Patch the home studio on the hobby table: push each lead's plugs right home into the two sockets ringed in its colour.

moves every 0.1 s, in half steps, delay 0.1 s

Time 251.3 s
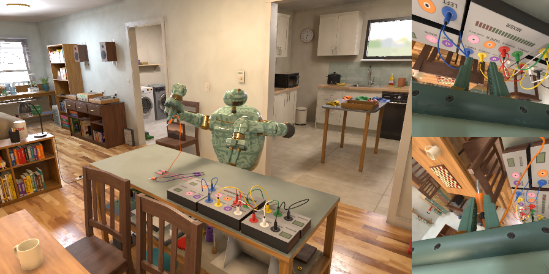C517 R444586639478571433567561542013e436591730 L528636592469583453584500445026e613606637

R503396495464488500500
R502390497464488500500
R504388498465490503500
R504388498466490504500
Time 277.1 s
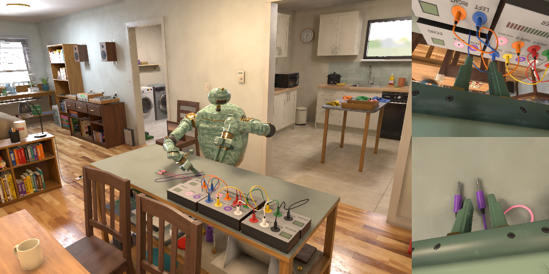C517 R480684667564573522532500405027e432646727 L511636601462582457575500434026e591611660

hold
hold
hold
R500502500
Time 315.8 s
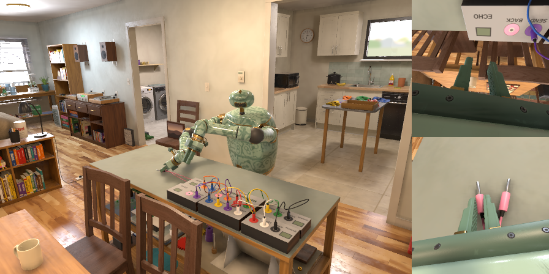C517 R418681686427560533545505589012e464635739 L467638603455584470555500416027e562604608

R513416484466504494500
R516416482466504494500
R517418480464504496500
R517422480464504496500
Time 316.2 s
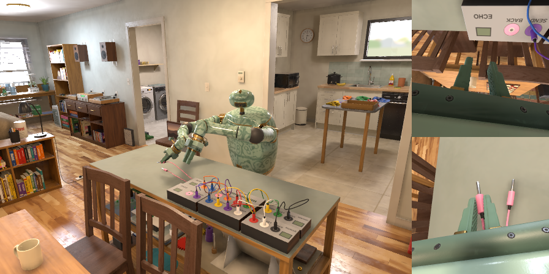C517 R421664682430569518548526584012e460626745 L467638603455584470555500416027e562604608

R517422480463502495500
R519422479463502495500
R520422480464502496500
R519420479464502496500
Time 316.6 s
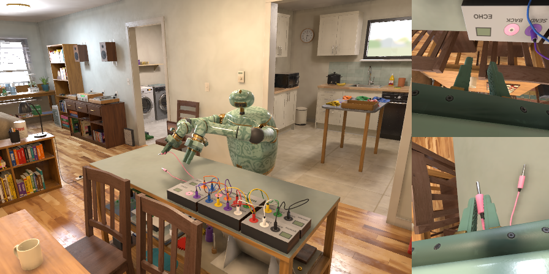C517 R425648678433574500550546573012e458618750 L467638603455584470555500416027e562604608

R519420479464500496500
R519422479464500496500 L502498504500500500540
R519420479464500496500 L503500521500504500540
R517420480464498496500 L503504543499510502540
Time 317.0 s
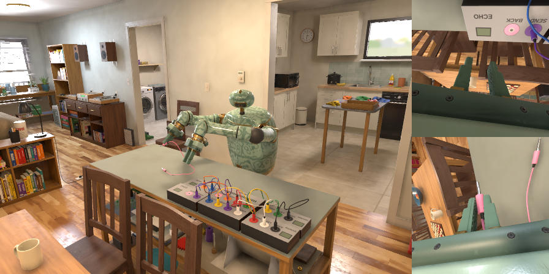C517 R429631673435573480552563558012e458612753 L467638604455584470555500416038e562604608

R516418482463498498500 L504506567499512502527
R516418482463498498500 L507508588500512500500
R515418484463498498500 L508508598500510500500
R514416485462496497500 L508510598500510500500
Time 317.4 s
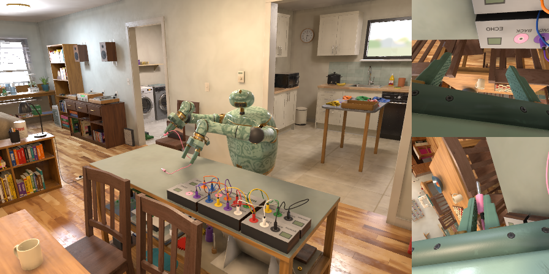C517 R433613668437566460554575539012e458608755 L468639617452583474548500412094e562603608

R511414486463496498500 L508510598502510501500
R510414488463496498500 L508510598502510501500
R510412488463494498500 L508510598500510500500
R507410493463494498500 L508510598500510500500
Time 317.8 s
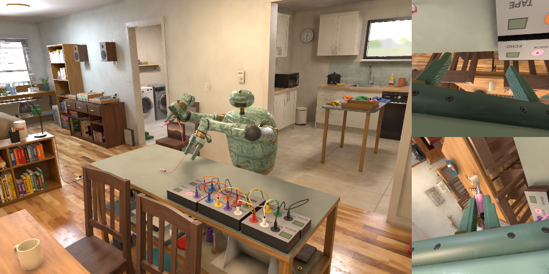C517 R435595665439554442555582519012e458605756 L469641638449583477541500409094e557601612

R505408496463494498500 L508510598500510500500
R502408497465494499500 L509510596499510502500
R502410497467494500500 L510510599499512502500
R504416498471494500500 L508510598502512501500
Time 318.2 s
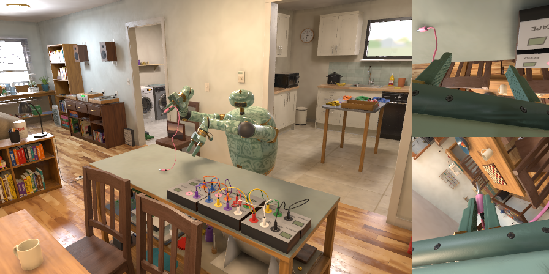C517 R436576663443538427556583500012e458603757 L471644660447583480535499406094e549598618

R503426499476496501500 L507510595502510501500
R503434499478496500500 L508508591500512500500
R503446499483496501500 L507506571500512500500
R503460499487496501500 L504504545502510501500
